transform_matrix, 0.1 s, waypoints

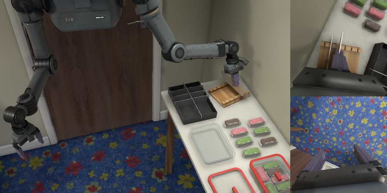R 441 -296 150, 7 11 -99, 73 -68 -2, 94. L 83 765 96, 41 18 -90, 39 -92 0, 1. Base. Camera 1463 115 1429, -71 7 -70, 11 99 -1
right matrix: 0.679 0.731 0.073 0.441 0.723 -0.682 0.112 -0.296 0.132 -0.023 -0.991 0.150; gripper: 0.094
left matrix: 0.824 0.392 0.410 0.083 0.350 -0.920 0.176 0.765 0.446 -0.001 -0.895 0.096; gripper: 0.001
base: 0.000 0.000 0.000

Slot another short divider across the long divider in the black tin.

right matrix: 0.678 0.731 0.073 0.441 0.723 -0.682 0.112 -0.296 0.132 -0.023 -0.991 0.150
left matrix: 0.749 0.549 0.371 0.090 0.490 -0.836 0.247 0.734 0.446 -0.003 -0.895 0.116; gripper: 0.000
base: 0.000 0.000 -0.001
